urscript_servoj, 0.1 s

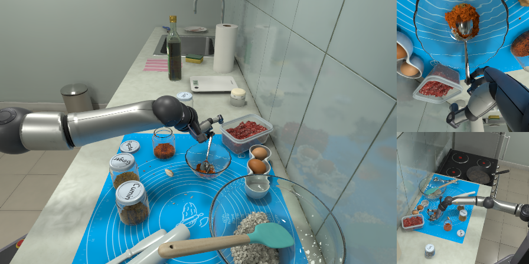R joints 75 57 118 35 99 48 -4, 662 -549 94, 95 -30 -11, 3 42 -91, 33, tips 13 8 92, 12 71 93, 5 37 62, -8 34 55. Torso joints 785. Camera 221 -879 472, 59 55 -59, 70 -72 3
servoj([1.3081, 0.9953, 2.0640, 0.6148, 1.7298, 0.8295, -0.0636])
rq_move(150)
set_thumb([0.013, 0.008, 0.092])
set_index([0.012, 0.071, 0.093])
set_middle([0.005, 0.037, 0.062])
set_ring([-0.008, 0.034, 0.055])
set_torso([0.785])

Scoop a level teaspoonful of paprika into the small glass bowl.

servoj([1.2887, 1.0355, 2.0585, 0.6850, 1.7270, 0.8191, -0.0246])
rq_move(140)
set_thumb([0.013, 0.006, 0.094])
set_index([0.012, 0.072, 0.095])
set_middle([0.005, 0.037, 0.063])
